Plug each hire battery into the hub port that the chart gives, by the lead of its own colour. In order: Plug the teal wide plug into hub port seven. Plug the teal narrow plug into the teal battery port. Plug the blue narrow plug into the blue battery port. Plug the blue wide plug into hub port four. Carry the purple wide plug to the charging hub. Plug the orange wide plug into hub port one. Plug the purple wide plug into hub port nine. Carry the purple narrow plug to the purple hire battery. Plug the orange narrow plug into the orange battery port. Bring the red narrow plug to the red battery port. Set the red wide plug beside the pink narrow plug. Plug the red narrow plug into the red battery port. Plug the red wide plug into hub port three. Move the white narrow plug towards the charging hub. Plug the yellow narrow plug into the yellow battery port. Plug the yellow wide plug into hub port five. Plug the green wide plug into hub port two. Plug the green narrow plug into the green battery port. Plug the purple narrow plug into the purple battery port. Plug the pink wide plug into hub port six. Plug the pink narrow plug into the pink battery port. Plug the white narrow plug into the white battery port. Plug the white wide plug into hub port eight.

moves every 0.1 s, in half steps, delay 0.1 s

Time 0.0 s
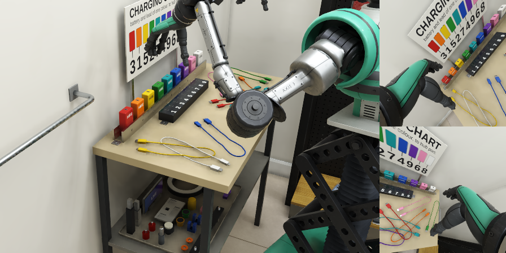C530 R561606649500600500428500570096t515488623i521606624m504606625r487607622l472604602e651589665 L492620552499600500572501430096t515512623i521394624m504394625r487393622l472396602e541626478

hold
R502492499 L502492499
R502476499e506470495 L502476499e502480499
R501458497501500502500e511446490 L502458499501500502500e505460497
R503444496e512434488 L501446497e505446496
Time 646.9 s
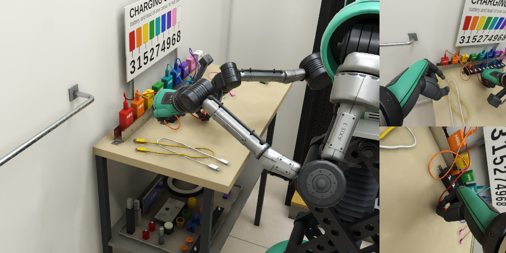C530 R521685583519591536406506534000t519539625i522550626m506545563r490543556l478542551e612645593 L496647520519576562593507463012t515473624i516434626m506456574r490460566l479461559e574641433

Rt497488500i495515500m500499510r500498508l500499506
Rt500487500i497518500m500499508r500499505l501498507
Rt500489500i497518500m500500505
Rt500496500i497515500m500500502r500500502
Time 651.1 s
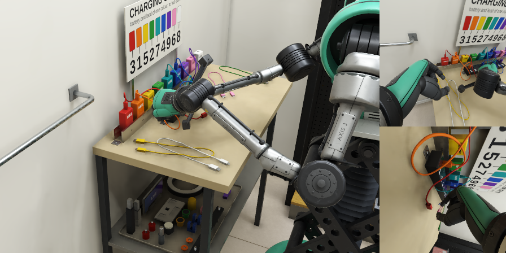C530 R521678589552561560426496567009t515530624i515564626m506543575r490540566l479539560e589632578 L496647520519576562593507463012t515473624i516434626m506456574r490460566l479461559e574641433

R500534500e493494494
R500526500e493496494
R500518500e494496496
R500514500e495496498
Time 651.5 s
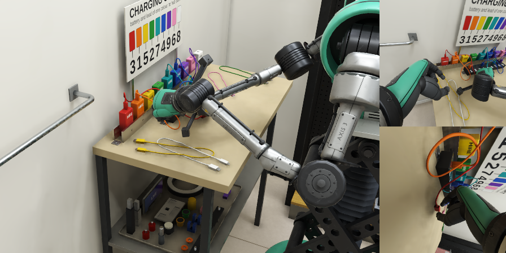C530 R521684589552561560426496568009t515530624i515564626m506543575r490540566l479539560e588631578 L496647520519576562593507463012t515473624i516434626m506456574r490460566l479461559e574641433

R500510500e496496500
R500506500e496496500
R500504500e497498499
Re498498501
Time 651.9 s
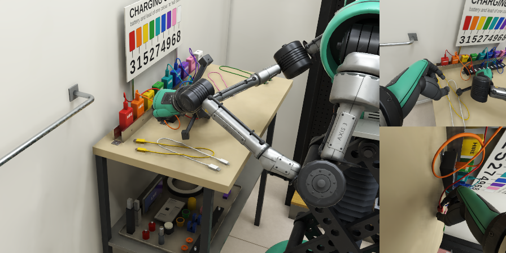C530 R521687589552561560426496568009t515530624i515564626m506543575r490540566l479539560e587630577 L496647520519576562593507463012t515473624i516434626m506456574r490460566l479461559e574641433

hold
hold
Rt501502501i501497500
Rt501504500i501495500
Rt501505500i501494500
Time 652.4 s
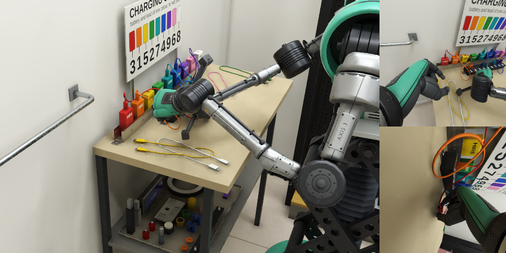C530 R520687589552561560426496568008t514530625i516563626m506543575r490540566l479539560e587630577 L496647520519576562593507463012t515473624i516434626m506456574r490460566l479461559e574641433

Rt501506500i500495500
Ri500495500
Rt500505500i500494500
Rt501503499i501496499
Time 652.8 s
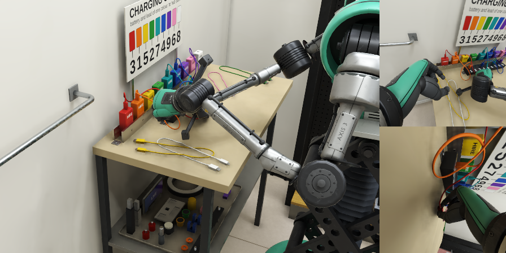C530 R521687589552561560426496568000t514535625i516557626m506543575r490540566l479539560e587630577 L496647520519576562593507463012t515473624i516434626m506456574r490460566l479461559e574641433

Rt502509497i502491496m500500498r500500498l500500498
R500498500t502510496i502490495m500500497r500500497l501500497
R500492500t501508497i501493497m500500497r500500497
R500484500m500500497r500500497l501501497
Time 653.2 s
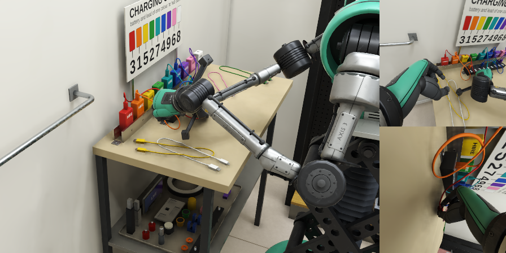C530 R520687589552561560426496568000t515536624i516556625m506544572r490540564l479539558e587630577 L496647520519576562593507463012t515473624i516434626m506456574r490460566l479461559e574641433

R501480502m500500497r500500497e494494516
R501478502m500500497r500500497l500500498e493490518
R501474502m500500497r500500497l500500498e491486519
R502472499e491484519
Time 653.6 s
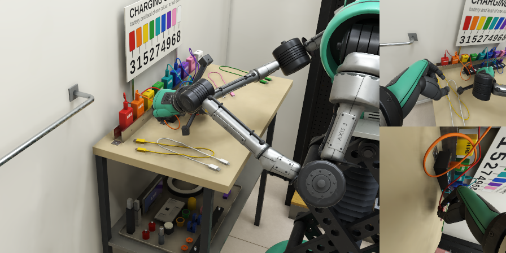C530 R520682589551561560426496567000t515536624i516556625m507544569r490540561l479540555e586629581 L496647520519576562593507463012t515473624i516434626m506456574r490460566l479461559e574641433

R500480500m500500497r500501498l500501498e493490514
hold
hold
Rm500501498r499501499l500501499
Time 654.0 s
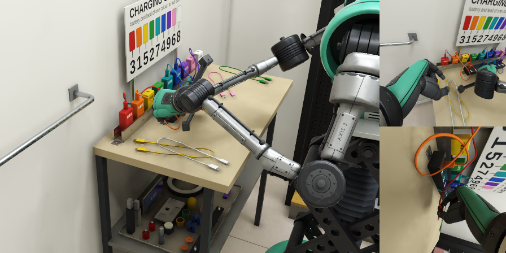C530 R520679589552561560426496568000t515536624i516556625m507544566r490541558l479540553e585627583 L496647520519576562593507463012t515473624i516434626m506456574r490460566l479461559e574641433

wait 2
Rr500501499
R502498499
R500484500496504502500e497490512
R498468501493506505500e490476526
R495452502490510513500t501508498i501492498e473442547
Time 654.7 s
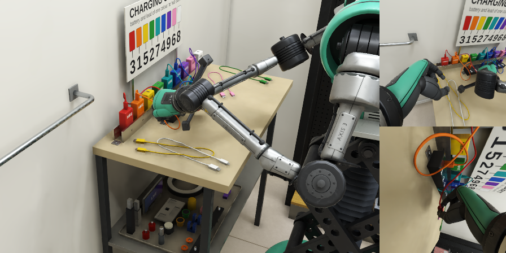C530 R521678589552562559427496568000t515536624i516556625m507545564r490542557l478541552e585626584 L496647520519576562593507463012t515473624i516434626m506456574r490460566l479461559e574641433

R493448505486516517500t501507498i501493498e461410556
R492458512483522521500t501508498i501492497e472422545
R489474514482526523500t502510497i502490496m500500499e491460530
R486484513483526525500t501508498i501492497r500501499l500500499e503488521
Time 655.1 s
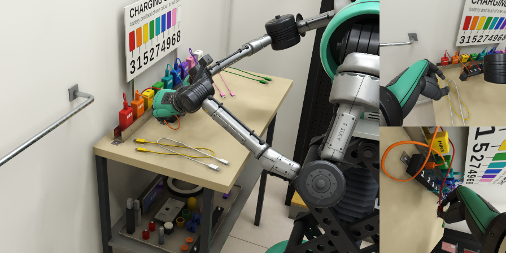C530 R519669589549573548435495576000t515536624i516556625m507545564r490542557l478541552e579612594 L496647520519576562593507463012t515473624i516434626m506456574r490460566l479461559e574641433

R484488514483524525500i501493498
R484488514483524525500
R484490514483524525500l501500500
R486490513483522527500t501507498
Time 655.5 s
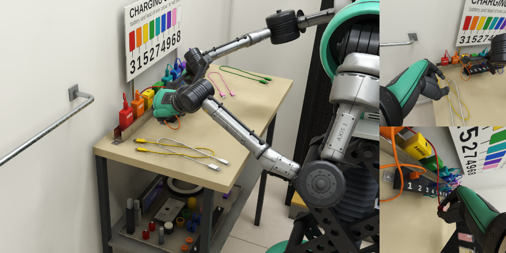C530 R515667591541586529451494587000t514537624i516556626m507545563r490543556l478541551e580610598 L496647520519576562593507463012t515473624i516434626m506456574r490460566l479461559e574641433

R486490513486522528500
R485490511489524529500
R485490511491524530500
R487490510493522529500
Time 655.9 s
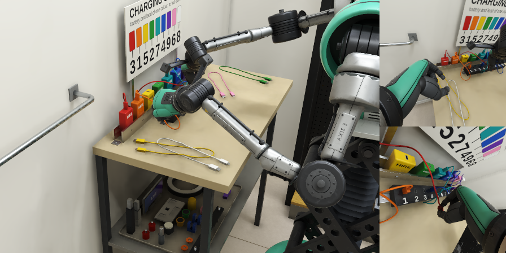C530 R512665593526596513468496595000t514537624i516556626m507545563r490543556l479541551e582612602 L496647520519576562593507463012t515473624i516434626m506456574r490460566l479461559e574641433

R487492510493522529500
R486492508494524531500
R487492510494524531500
R487492510494524531500
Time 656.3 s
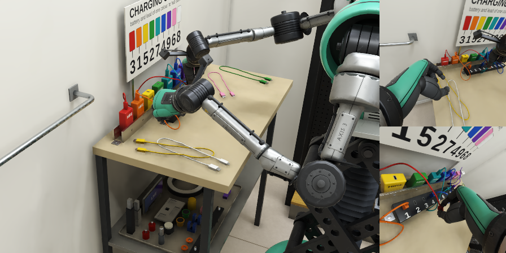C530 R508664595506600506485495599000t514537624i516556626m507545563r490543556l479541551e585614605 L496647520519576562593507463012t515473624i516434626m506456574r490460566l479461559e574641433

R486492508496524530500e509504509
R488492507500524529500
R488492507502522530500
R487494506503522531500
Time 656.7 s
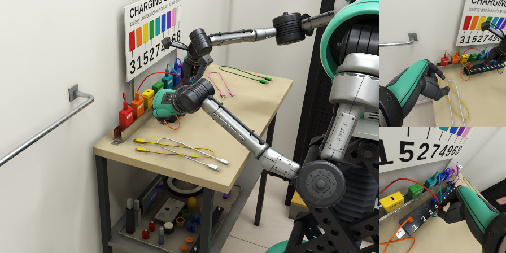C530 R504662597485599504504496600000t514537624i516556626m507545563r490543556l479541551e587615607 L496647520519576562593507463012t515473624i516434626m506456574r490460566l479461559e574641433

R485494506505524531500
R485494506507524530500
R487494506507524530500
R487496506507524530500
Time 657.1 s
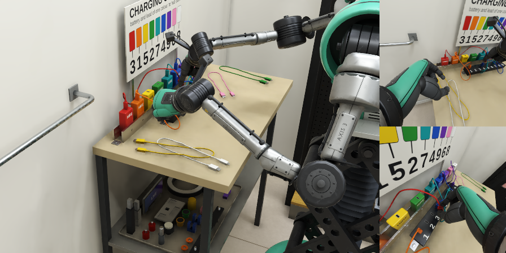C530 R500661599464593512522496598000t514537624i516556626m507545563r490543556l479541551e588617606 L496647520519576562593507463012t515473624i516434626m506456574r490460566l479461559e574641433

R489502505506522528500
R491516504504518524500
R495530502504514518500
R497542499503510512500
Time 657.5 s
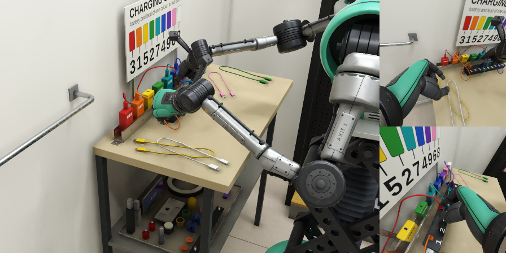C530 R497661600449583522538498593000t514537624i516556626m507545563r490543556l479541551e588620602 L496647520519576562593507463012t515473624i516434626m506456574r490460566l479461559e574641433

R499548498504506509500
R500540500502504505500
R502526499502502504500
R501510502
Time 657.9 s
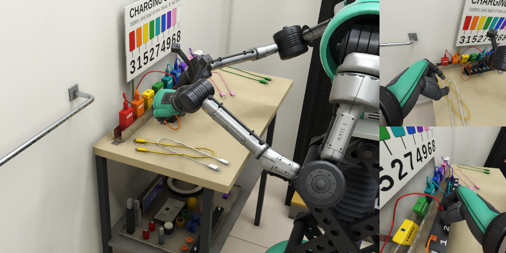C530 R497670600445579527543499590000t514537624i516556626m507545563r490543556l479541551e588624598 L496647520519576562593507463012t515473624i516434626m506456574r490460566l479461559e574641433

hold
R500500500
hold
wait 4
R503506501498504501500
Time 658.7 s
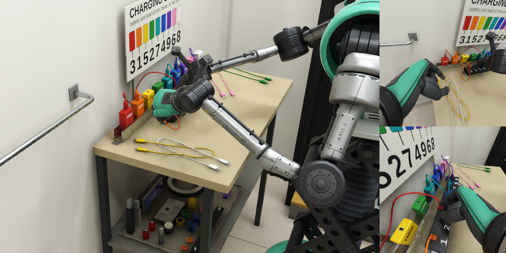C530 R497672600444578528543499590000t514537624i516556626m507545563r490543556l479541551e588624598 L496647520519576562593507463012t515473624i516434626m506456574r490460566l479461559e574641433

R503512501496508502500
R503514501495508502500
R502514499495506504500
R502512499
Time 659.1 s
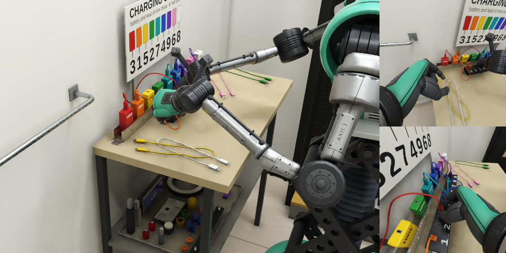C530 R497674601444578528547502588000t514537624i516556626m507545563r490543556l479541551e588625596 L496647520519576562593507463012t515473624i516434626m506456574r490460566l479461559e574641433

R500510500
R498508501502500499500
R498510501504498498500t501509497i501491497
R501510502503496497500t501511497i502489496
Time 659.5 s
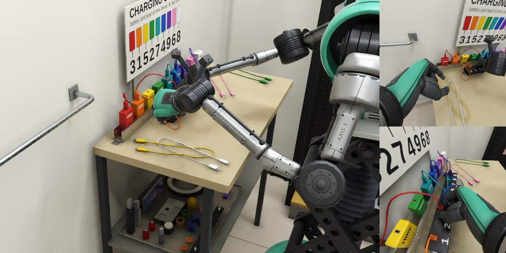C530 R497676601444578529548502588000t515537624i516556626m507545563r490543556l479541551e588626595 L496647519519576562593507463012t515473624i516434626m506456574r490460566l479461559e574641433

R504510500501496497500t501512496i502487495
R503508501t501514496i502486495
R501508502502498499500t501516495i503485494
Rt501517494i503483493
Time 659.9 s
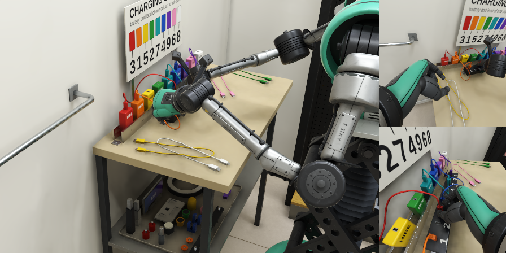C530 R497677601444578528546501589000t516537624i516555625m507545563r490543556l479541551e588626596 L496647520519576562593507463012t515473624i516434626m506456574r490460566l479461559e574641433

hold
hold
hold
hold
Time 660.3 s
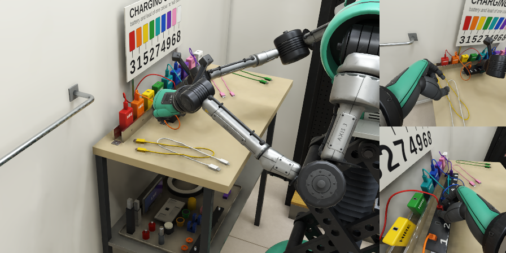C530 R497677601444578529545500589000t516537624i516555625m507545563r490543556l479541551e588626596 L496647519519576562593507463012t515473624i516434626m506456574r490460566l479461559e574641433

R499512503501498497500t502525489i505475488
R499516503503496497500t503528487i506472486
R503518501
R506520499t502528487i506471485
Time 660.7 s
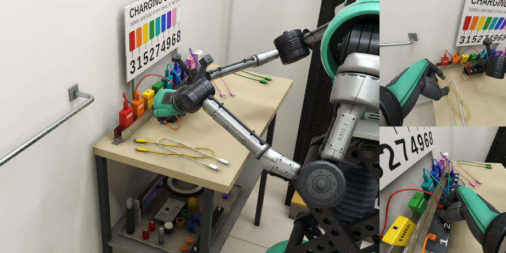C530 R497677601444578529544498590000t517538624i516555625m507545563r490543556l479541551e588626595 L496647519519576562593507463012t515473624i516434626m506456574r490460566l479461559e574641433

R503520501
R498522505
R501522502
R504522500
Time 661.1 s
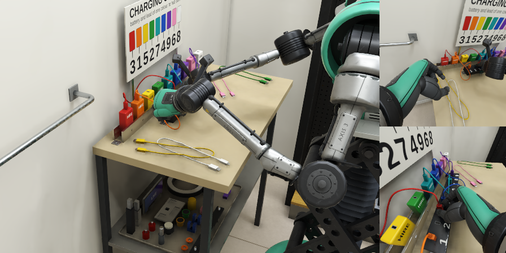C530 R497678601443577529544498590000t518538624i516556625m507545563r490543556l479541551e589626595 L496647519519576562593507463012t515473624i516434626m506456574r490460566l479461559e574641433

R503524501
hold
R501522502
hold
hold
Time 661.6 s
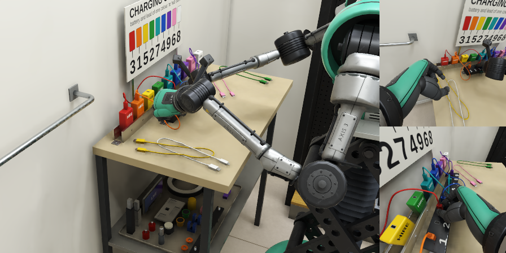C530 R497678601443577529544498590000t519539624i516556626m507545563r490543556l479541551e589627595 L496647519519576562593507463012t515473624i516434626m506456574r490460566l479461559e574641433

hold
hold
R499524503
R500526500
R504526498
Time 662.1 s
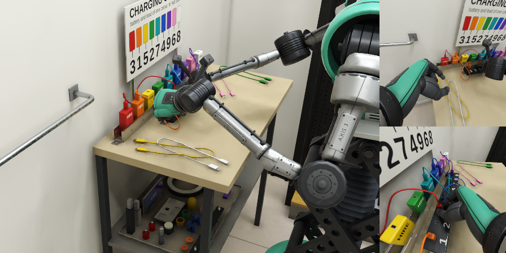C530 R497678601443577529544498590000t519539624i516556626m507545563r490543556l479541551e589626595 L497647519519576562593507463012t515473624i516434626m506456574r490460566l479461559e574641433

R505528498
R503528501
R499528503
hold
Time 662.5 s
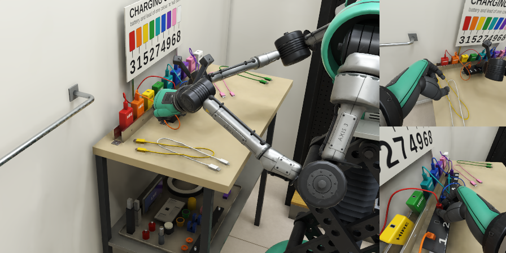C530 R497678600443577529544498590000t520539624i516556626m507545563r490543556l479541551e589627595 L497647519519576562593507463012t515473624i516434626m506456574r490460566l479461559e574641433

R501528502
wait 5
R500528500
hold
R503530497
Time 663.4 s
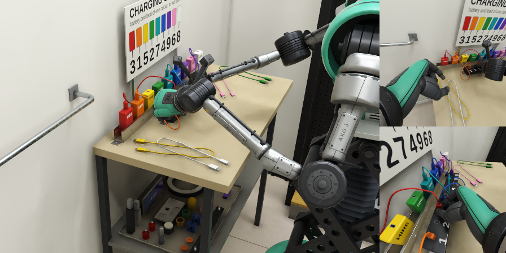C530 R497678600443577529544498590000t520539624i516556626m507545563r490543556l479541551e589627595 L497647519519576562593507463012t515473624i516434626m506456574r490460566l479461559e574641433

R507530495
R504530498
R501528502
R502528499
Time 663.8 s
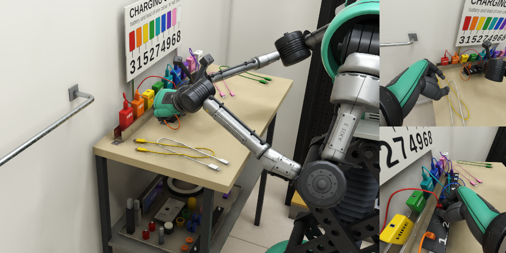C530 R497679600443576530544498590000t520539624i517556626m507545563r490543556l479541551e589627595 L496647519519576562593507463012t515473624i516434626m506456574r490460566l479461559e574641433

R504530498
R502530499
R499530498
hold
R502530499
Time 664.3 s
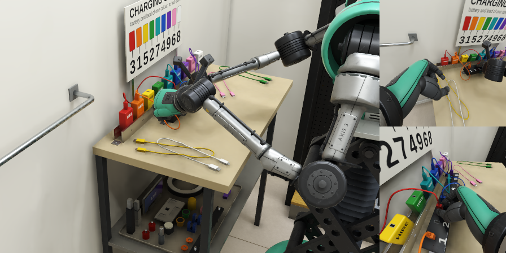C530 R497679600443576530544497590000t519539624i517556626m507545563r490543556l479541551e589627594 L497647519519576562593507463012t515473624i516434626m506456574r490460566l479461559e574641433

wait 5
R500530500
R499530498
R503530497
R507530495
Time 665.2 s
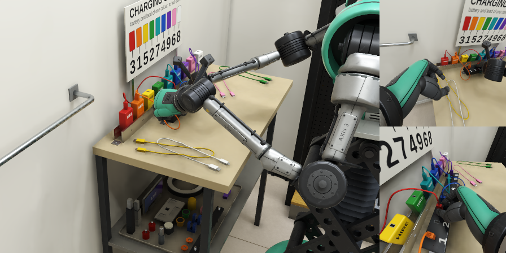C530 R497679600443577530544497590000t519539624i517556626m507545563r490543556l479541551e589627594 L497647519519576562593507463012t515473624i516434626m506456574r490460566l479461559e574641433

R504530498
R500530500
R502530499
R505530496
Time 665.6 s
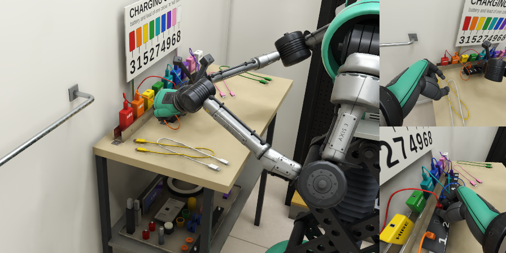C530 R497679600443576530544497590000t519539624i517556626m507545563r490543556l479541551e589627594 L497647519519576562593507463012t515473624i516434626m506456574r490460566l479461559e574641433

R503530497
R499530498
hold
R501532497
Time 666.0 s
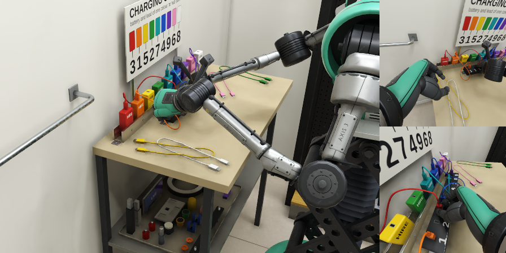C530 R497679600443576530544497590000t519539624i517556626m507545563r490543556l479541551e589627594 L497647519519576562593507463012t515473624i516434626m506456574r490460566l479461559e574641433

R504532498
hold
hold
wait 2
R504516494t499524489i504474487e501496502
